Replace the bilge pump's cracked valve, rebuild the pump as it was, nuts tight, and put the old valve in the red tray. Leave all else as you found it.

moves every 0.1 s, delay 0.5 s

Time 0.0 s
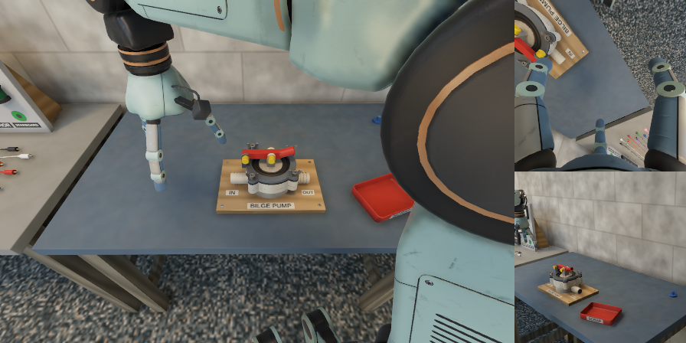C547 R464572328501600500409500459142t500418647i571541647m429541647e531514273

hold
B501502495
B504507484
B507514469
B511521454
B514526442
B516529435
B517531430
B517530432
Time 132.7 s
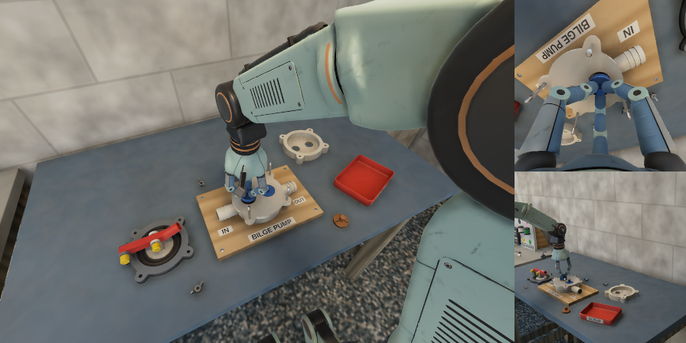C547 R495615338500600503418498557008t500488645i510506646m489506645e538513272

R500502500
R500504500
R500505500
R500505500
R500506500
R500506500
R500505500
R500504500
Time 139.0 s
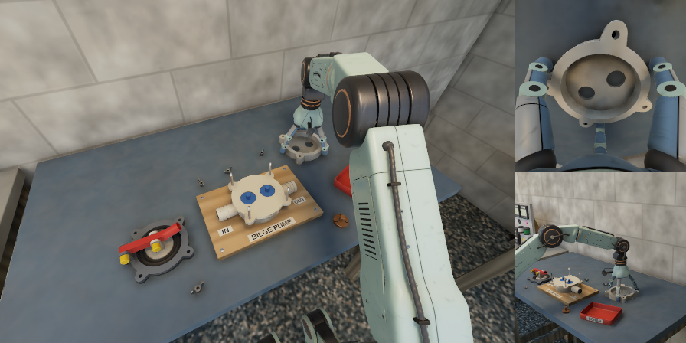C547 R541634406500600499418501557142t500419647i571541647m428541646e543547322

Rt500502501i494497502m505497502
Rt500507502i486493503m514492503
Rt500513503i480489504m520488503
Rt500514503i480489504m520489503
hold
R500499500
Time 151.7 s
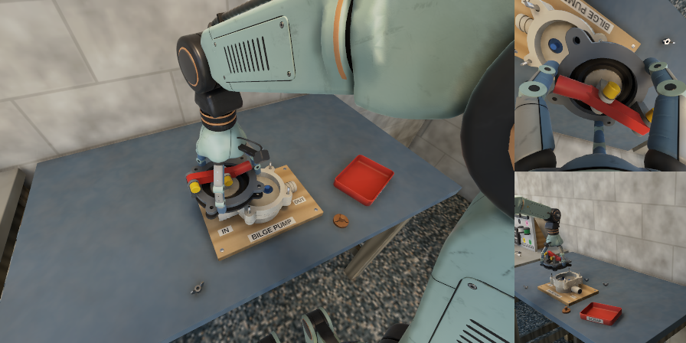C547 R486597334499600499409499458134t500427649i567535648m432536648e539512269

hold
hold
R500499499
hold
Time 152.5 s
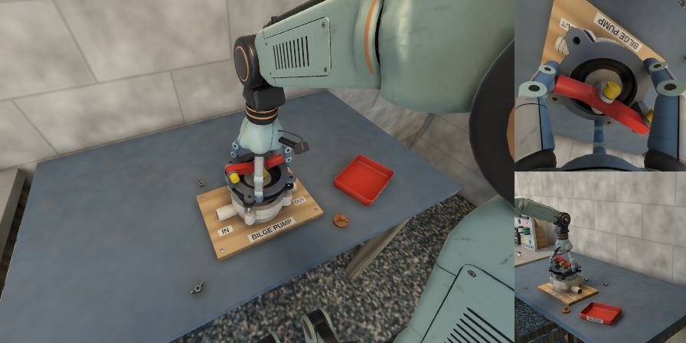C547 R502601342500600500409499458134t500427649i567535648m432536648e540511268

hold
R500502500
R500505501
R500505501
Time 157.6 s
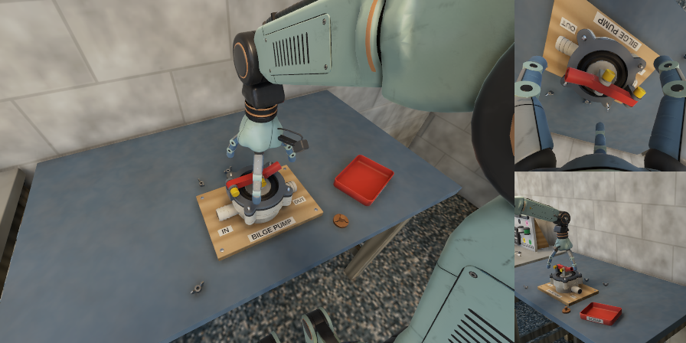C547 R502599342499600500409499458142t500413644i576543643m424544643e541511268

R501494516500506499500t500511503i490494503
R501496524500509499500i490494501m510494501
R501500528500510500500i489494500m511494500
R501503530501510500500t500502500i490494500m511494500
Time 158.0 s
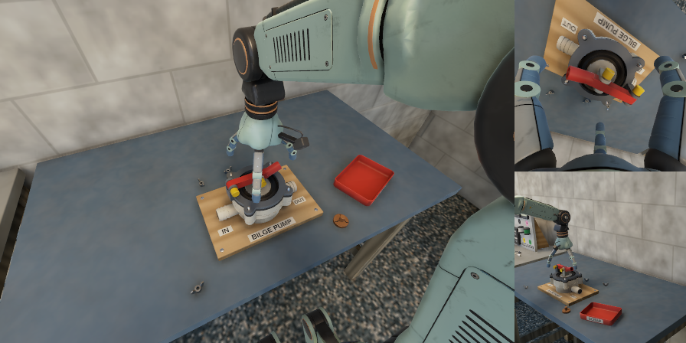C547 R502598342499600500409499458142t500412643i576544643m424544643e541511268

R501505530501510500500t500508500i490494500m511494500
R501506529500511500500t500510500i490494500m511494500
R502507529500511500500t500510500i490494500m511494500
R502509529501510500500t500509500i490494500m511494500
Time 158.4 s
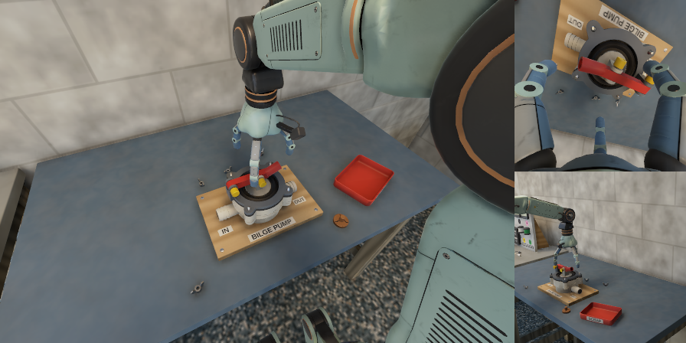C547 R502596349500600499406500466134t500424647i565537647m435537646e539513272

R501510529501510500500t500508500i490494500m511494500
R501511528501511500500t500509500i490494500m510494500
R501512527501510500500t500510500i490494500m510494500
R501513526501510500500t500510500i490494500m510494500
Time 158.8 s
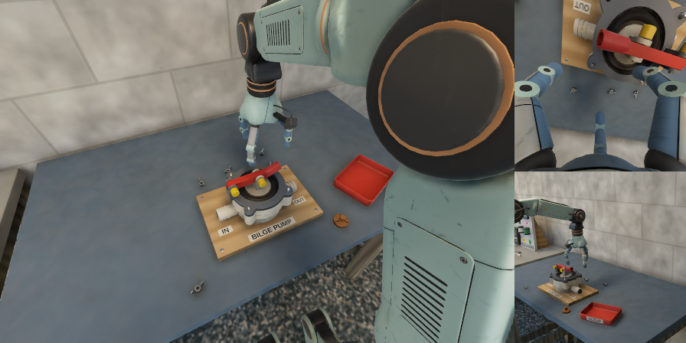C547 R503599363500600499401500484104t500434647i550529647m451528646e535517283

R502515526500511500500t500509500i491495500m504497500
R501517525500510500500t500511500i495498500m504497500
R501519524501510500500t500512500i497498500
R501520522501510500500t500512500
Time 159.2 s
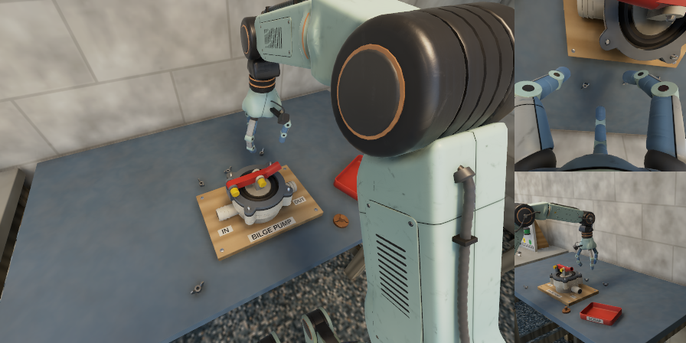C547 R503603376500600500400500500078t500445647i538522647m464521646e532523294

R501522520501511500500t500504499i494496499m506497499
R501525516501511500500t500504499i499500500m501500500
R501527512500510500500t500502500i501501500
R500524508500508500500
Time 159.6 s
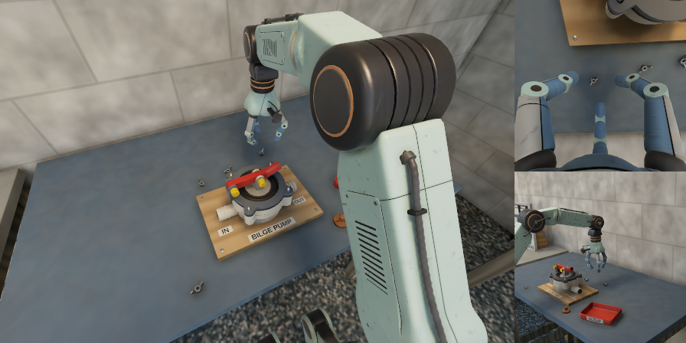C547 R504610387501600499401501515057t500458647i529517647m471517647e530531304

R500520504501507500500
R500511501m499500500
R500504500500501500500
hold
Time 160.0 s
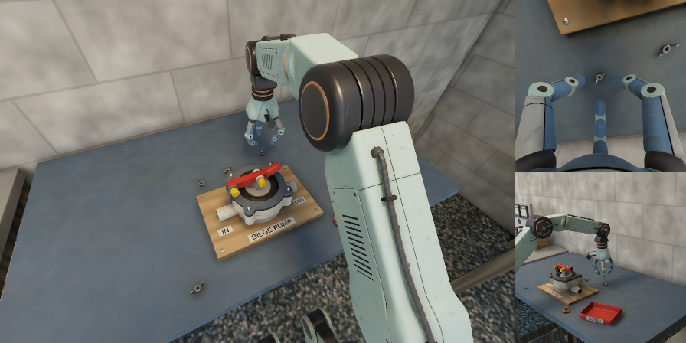C547 R504621395501600500405501531046t500466646i526515646m474515646e529539312

hold
hold
R500507499500502501500t500512500i490494500m510494500
R500515498500503501500
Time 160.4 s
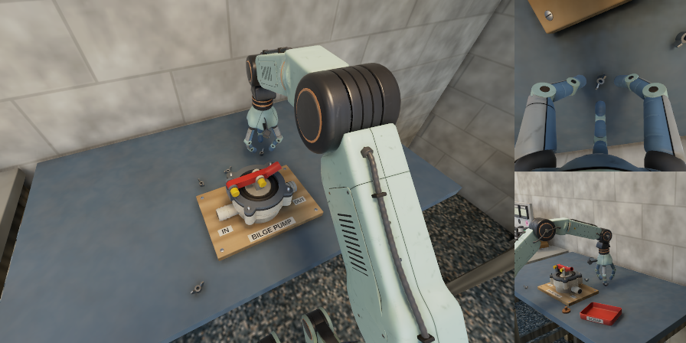C547 R505628397501600500408501539048t500468647i528516647m473516646e528542316

R500518499t500513500i489494500m510494500
R500515500500501500500t500506500i492495500m508496500
R500509500t500505498i495497498m505497498
Rt500505500i496498500m504498500
Rt500503499i497498499m502499499
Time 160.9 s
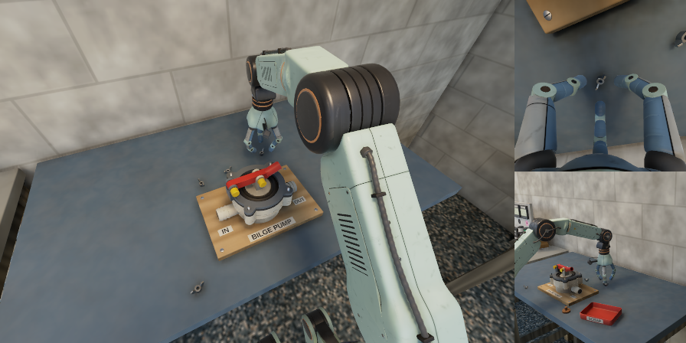C547 R504628397501600500408501539047t500468647i528516647m473516646e528543316

Rt500504499i495497498m505497498
Rt500503498i495497497
Rt500505498i495497498m505496498
Ri497498499
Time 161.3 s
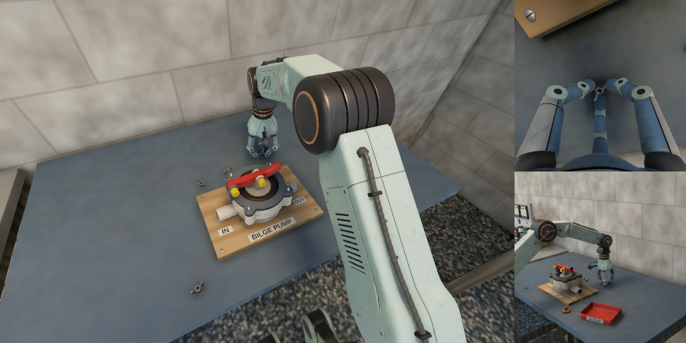C547 R505635396500600500409500542018t500483647i515508646m485508646e528544317

Ri498498499
hold
Ri498497499m503496498
hold
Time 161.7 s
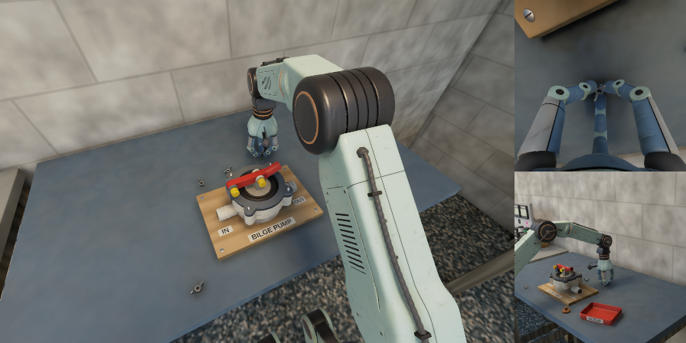C547 R505635396500600500409500542012t500486646i511507645m488507645e528544317

R500499500
R500494500
R500486498
R501476491500499500500
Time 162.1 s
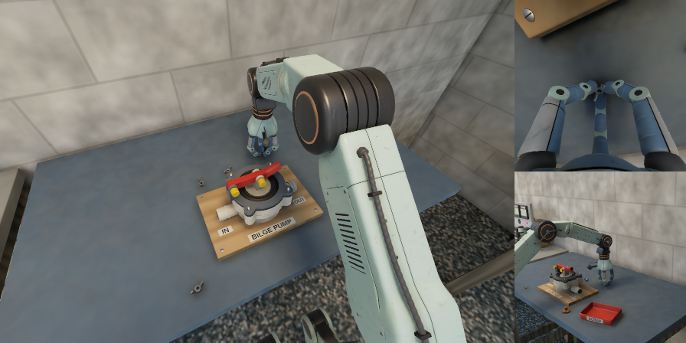C547 R505635396500600500409500542011t500486646i511507645m489507646e528544317

R502467483500498500500
R504464474500497500500
R505464467500497500500
R505468462500497500500
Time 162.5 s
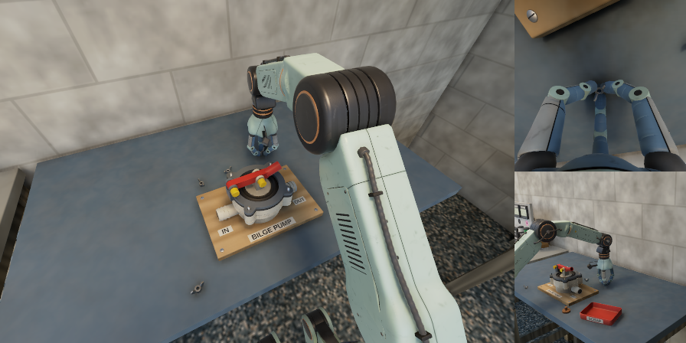C547 R505633396500600500409500542011t500486646i511507646m488507646e528544317

R505471460499497500500
R506473458499497500500i499497499m502495498
R506476457499497500500
R505483462499497500500
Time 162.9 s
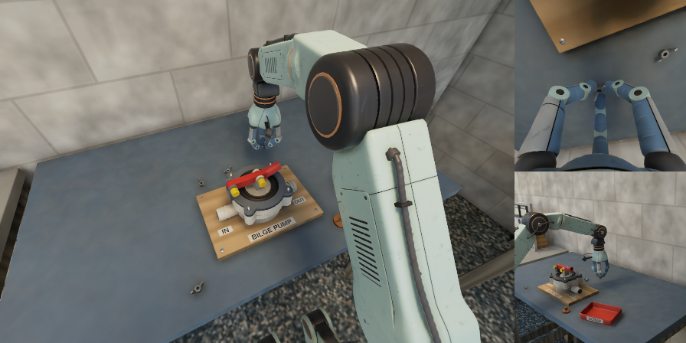C547 R505621389500600501408500540011t500486646i511507646m488507646e530534308

R504492471
R503502484
R501509494
R500508499
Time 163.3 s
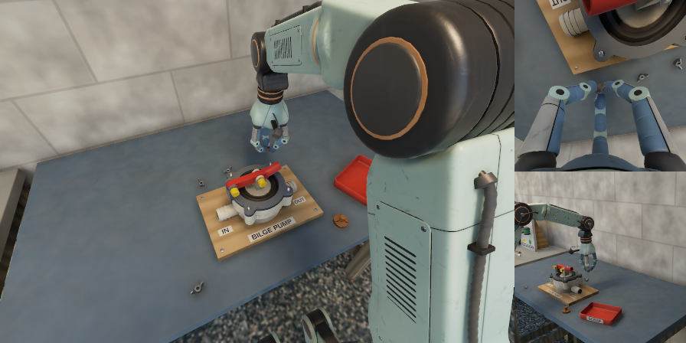C547 R508608372500600501406499535011t500486646i511507646m488507646e534521291

hold
hold
hold
hold
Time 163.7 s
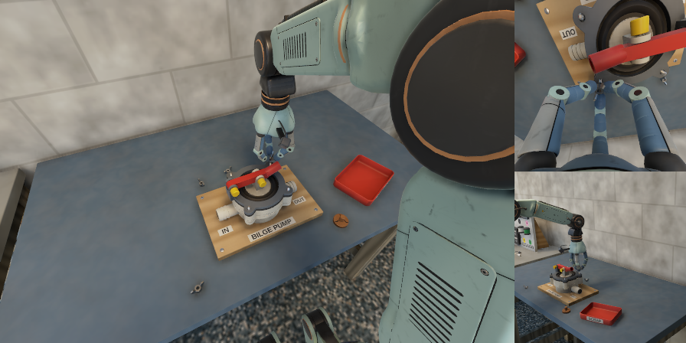C547 R510604359499600501406499533011t500486646i511506646m488506646e537515280

Ri500497499
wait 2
R499502502
R498503503
R498504502
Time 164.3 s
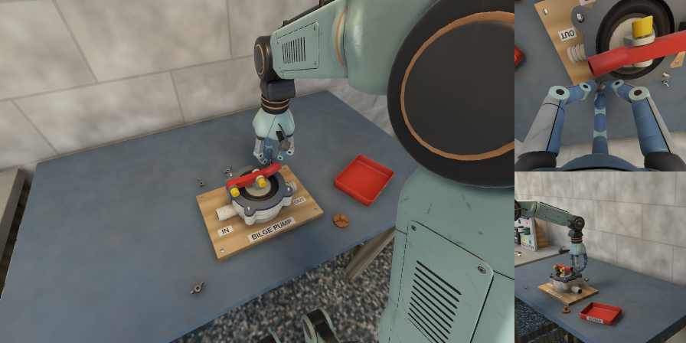C547 R510606359500600500406500533011t500486646i511506646m488506646e537516280

R499504501
R500503500500502500500
R500503500500506500500
R500504500500511500500
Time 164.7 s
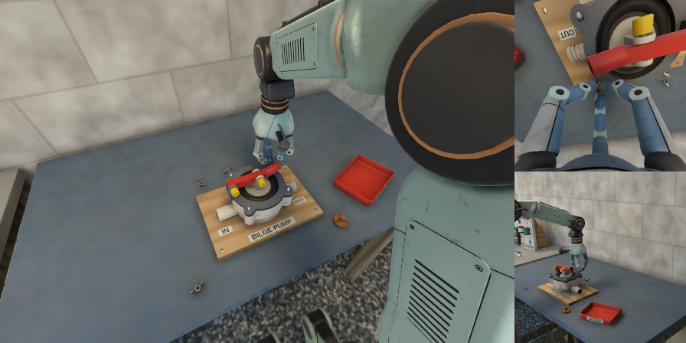C547 R509606359500600500406500533011t500486646i511506645m488506646e537516281

R500504500500513500500
R500504500500509500500
R500501501
hold
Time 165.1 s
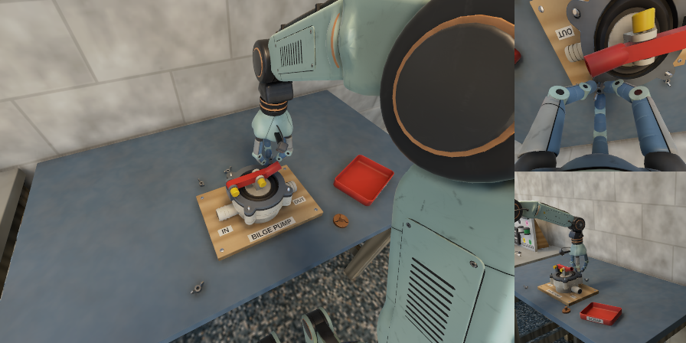C547 R509608359500600500406500535011t500485646i511506645m488506645e537516282

hold
Rt500503499i500499500m500498500
Rt500501500i499500500m499500500
Rt500498500i502501500m498501500
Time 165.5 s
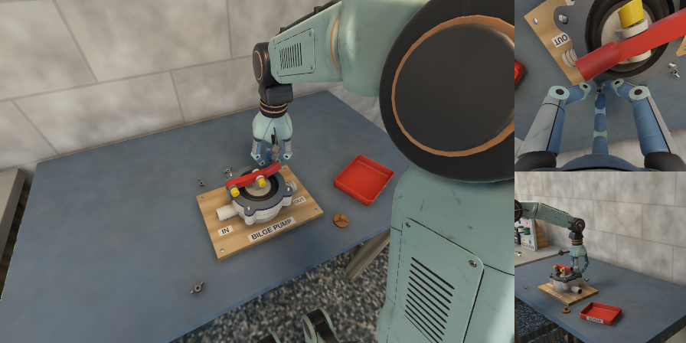C547 R509609359500600500412500548011t500485646i512505645m489506645e536516282

R500499500t500496500i504502500m496502500
R500492500500499500500t500489499i510506500m489505500
R497483500500496500500t500484500i514509501m484508501
R487483500500490500500t500488500m487507501
R476487501500485500500
R469495502500483500500t500499500
R467501502500482500500i501501500
R467505502500481500500
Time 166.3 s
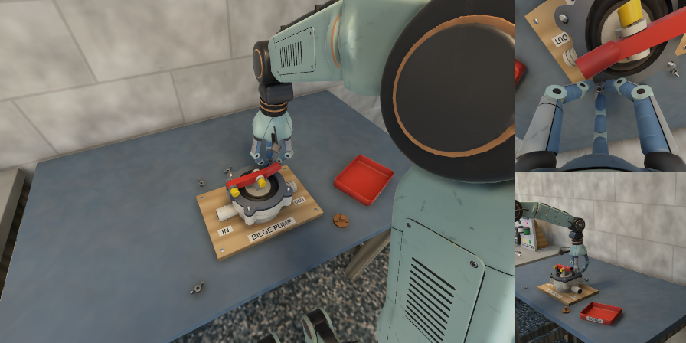C547 R509608359500600500412500548017t500482647i515507646m487508645e537516281

R468507501500482500500
R469509501500482500500
R470510502500482500500
R469512502500482500500
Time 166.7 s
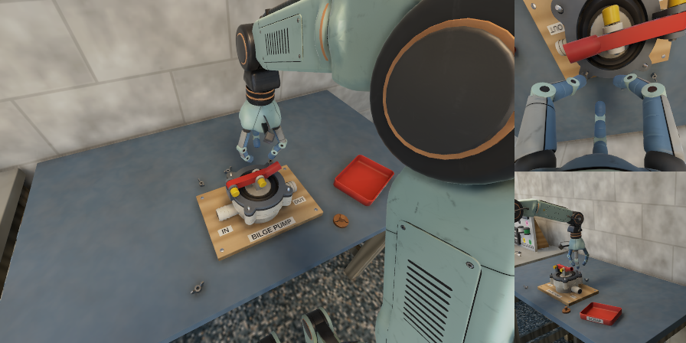C547 R500602360500600500404500530047t500468647i527515647m472516646e534517283

R470514501500482500500
R471515501500482501500
R472516502500482501500
R473518502500482500500
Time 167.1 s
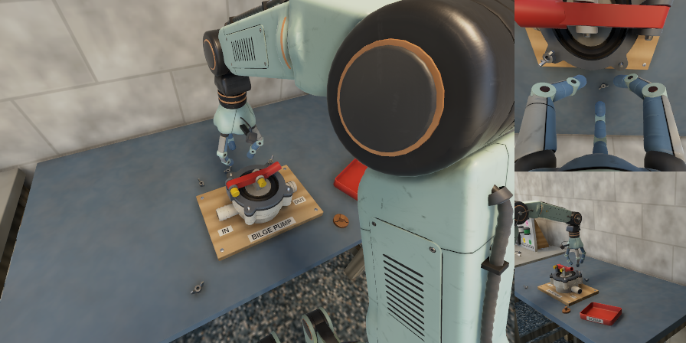C547 R488604360500600500400500505048t500468647i528515647m472516646e529520287

R474521501501482500500
R478524501501482500500
R482525501500482500500
R488524501500485501500
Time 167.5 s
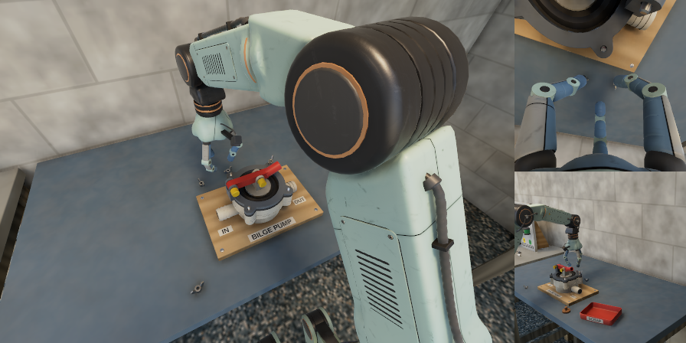C547 R473610361501600500403500474048t500468647i528515647m472516646e522526293

R493520501500488501500
R497511500500493500500
hold
hold
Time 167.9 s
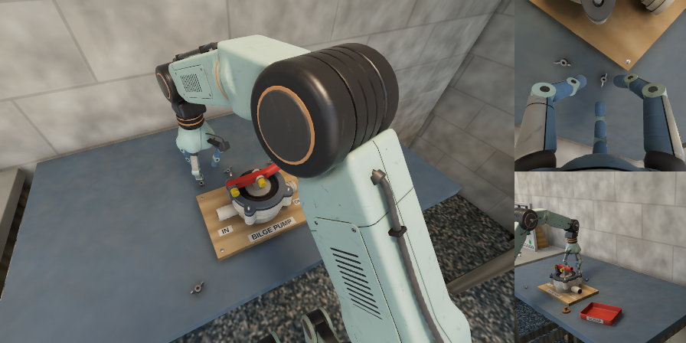C547 R463618362501600500413501451048t500468647i528515647m472516646e514532297

hold
hold
R501508499500502501500t500512500i490494500m510495500
R502516499500503501500
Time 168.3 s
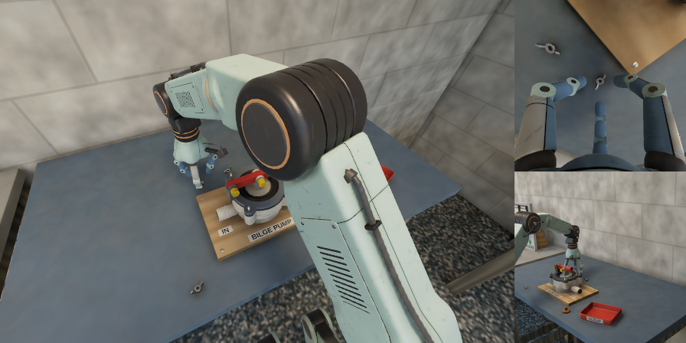C547 R458628362501600500425501433048t500468647i528515647m472516646e511536300

R501518500500502500500t500513500i489494500m510494500
R500515500t500506500i490495500m510494500
R500508500t500506500i495498500m504497500
Rt500505500i496498500m504497500
Rt500503499i497498499m503498499
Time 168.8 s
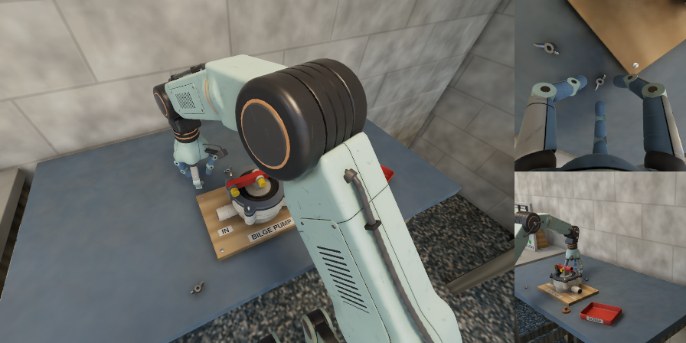C547 R458629362500600500425500434043t500471647i526514647m474515646e511536300

Rt500505497i492495496m507496496
Ri493496496
Rt500505498i495497498m505496498
Ri498498499m503497499
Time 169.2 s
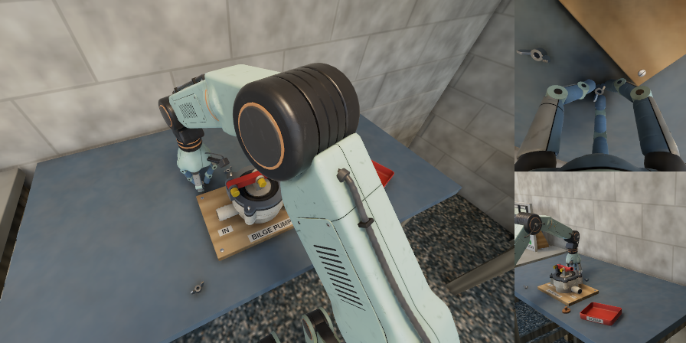C547 R458635362500600500424500436017t500483647i514508647m486508647e510537301

Rt500504499i499499500m502497499
hold
hold
Ri499498499m502496499
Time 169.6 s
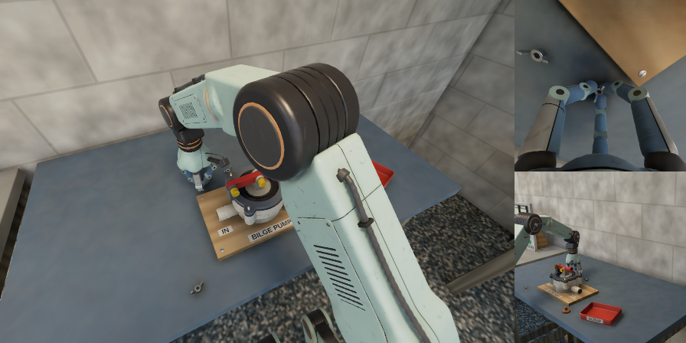C547 R458635362500600500424500436010t500486646i510506646m488508646e510537301

R500500500
R500494500500502500500
R501487499500505500500
R505479497500510500500
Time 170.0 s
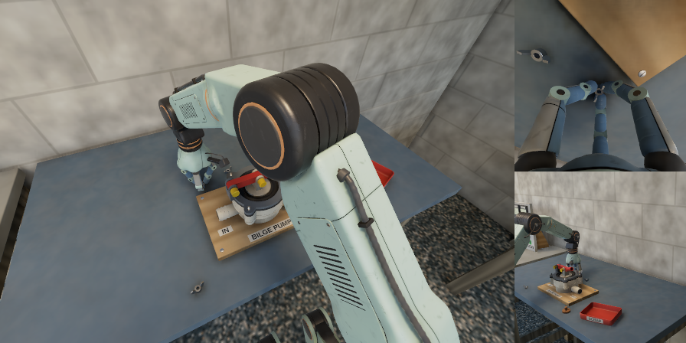C547 R458635362500600500424500436010t500486647i510506646m488508646e510537301

R509473496500515500500
R513472494500517500500
R516473492500517500500
R518474491500517500500
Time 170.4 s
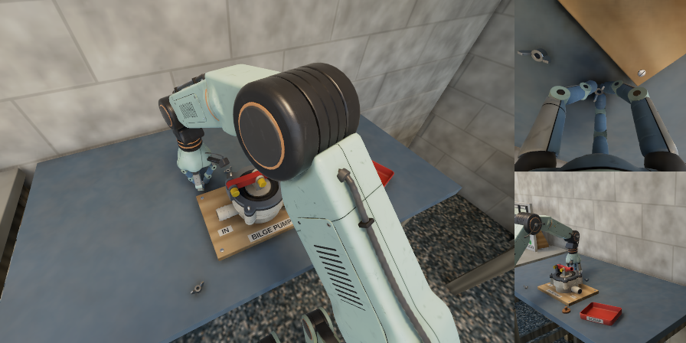C547 R458635362500600500423500436011t500486647i510506646m488507646e511537301

R520476490499517500500
R520478490499517500500
R521479490500517500500
R523479489500518500500
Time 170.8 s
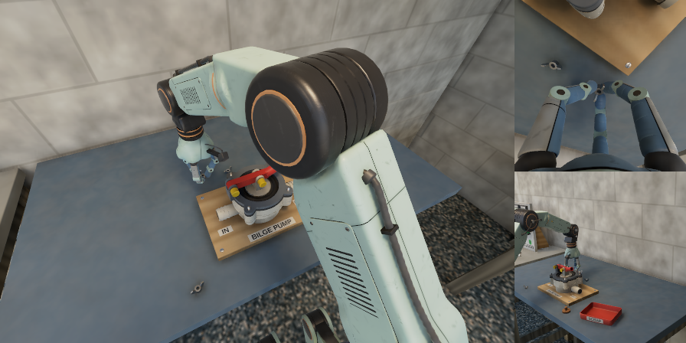C547 R462624360500600500412500453011t500486647i510506646m488507646e515531297

R524481488499518500500t500505498i500498500m502496498
R523484489499516500500
R520489491500513499500
R512499494500509499500
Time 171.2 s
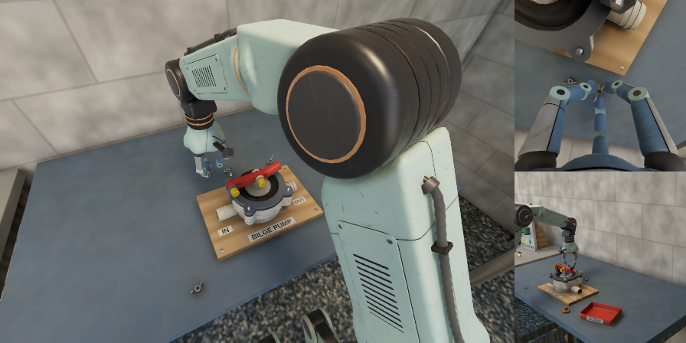C547 R470613356500600500403500478011t500486647i510506646m488507646e522524290

R504508497
R501507500
R500503500
hold
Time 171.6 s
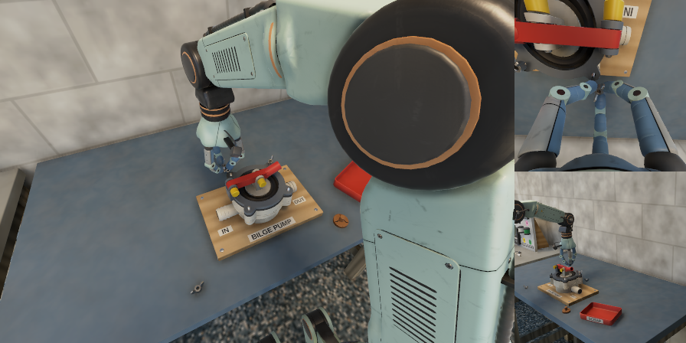C547 R479605352499600500400499501011t500486647i510506646m488507646e529518282

R500500500
hold
hold
hold
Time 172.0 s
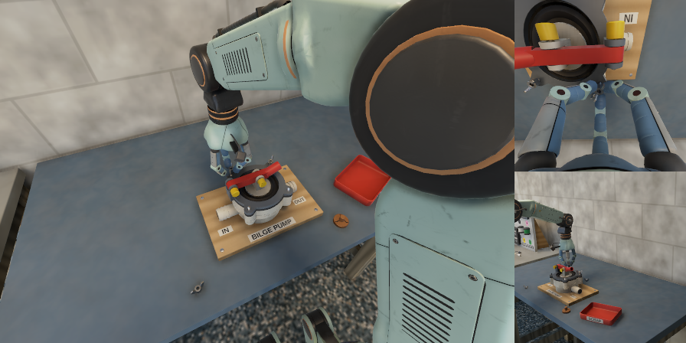C547 R484606349500600500401500512011t500486647i510506646m488507646e531517280

R499502501
R498503501
R498503500
R499503500500501500500
R500504500500503500500
R500504500500506500500
R500503501500511500500
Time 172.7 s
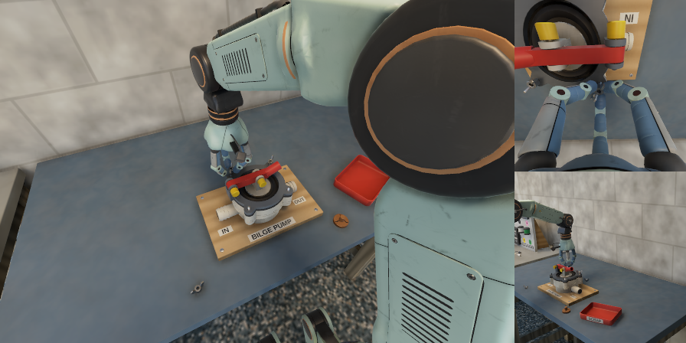C547 R483606349500600500401500512011t500486647i510506646m488507646e531517281

R500502501500513500500
R500501501500509500500
hold
Rt500505497i498498498m502494498
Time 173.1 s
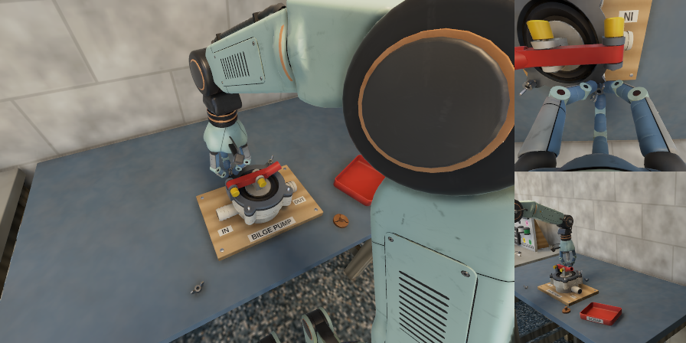C547 R483608349500600500401500514011t500486647i510506646m488507646e530517281

Ri497498498
hold
Rt500504498i499499500m500496499
Rt500503499
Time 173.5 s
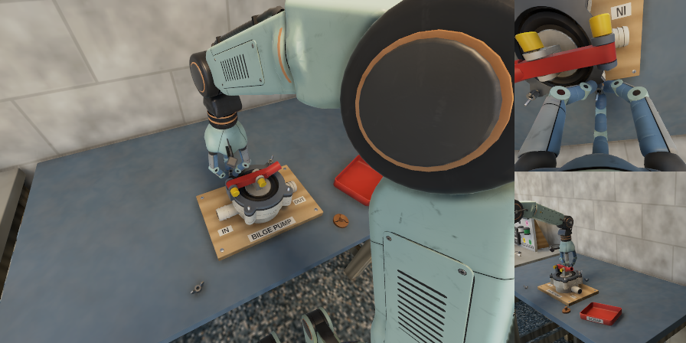C547 R483609350500600500404500528011t500486647i511505646m489508646e530517282

Rt500501500i499500500m500499500
Rt500499500i501500500m499500500
Rt500497500i503502500m497501500
R500500500t500495500i505503500m495502500
R500494500t500483500i515509500m483508501
R500487501500501500500t500486500i514509500m481509500
R498487510500504501500m489506500
R495492522500507500500m496502500
R492502534500510500500
R490511541500513500500
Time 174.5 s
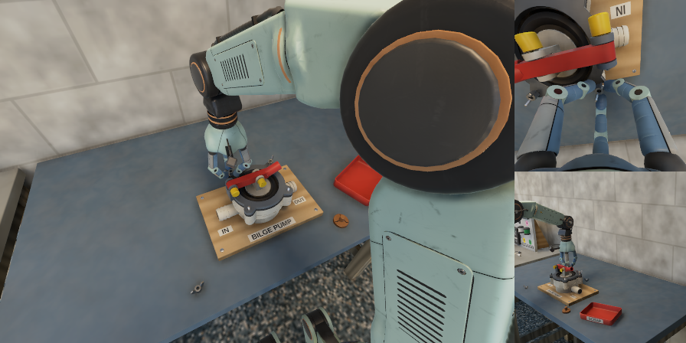C547 R483609350500600500404500529015t500483647i513506646m488509645e530518282

R490522540500514500500
R491531534500514501500
R494538524500514501500
R496541516501513500500
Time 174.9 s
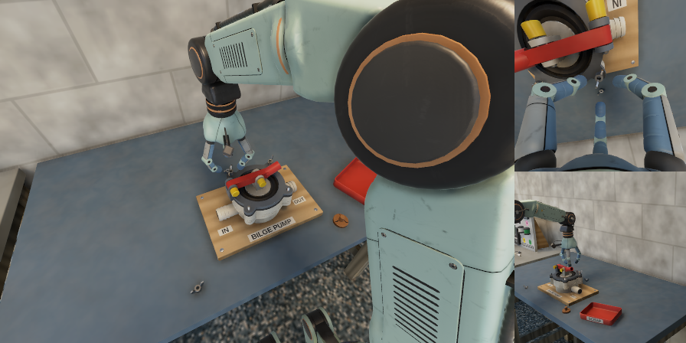C547 R482604355500600500406500534047t500468647i527515646m472517646e529519284

R498533508501510500500
R500522503501506500500
R501510501501503500500
R500503500
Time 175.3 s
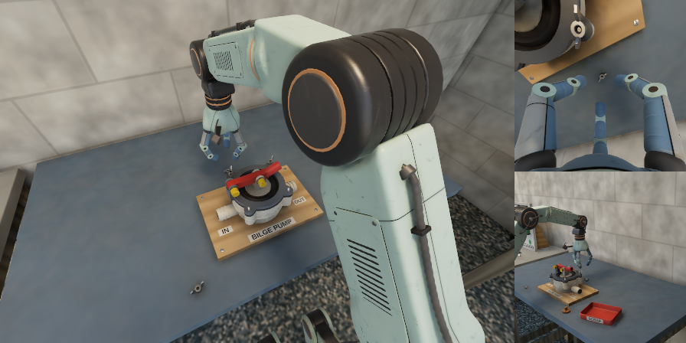C547 R478611369500600499414501551048t500468647i528515646m472517646e522529299

hold
hold
hold
R500508499t500512500i490495500m509494500
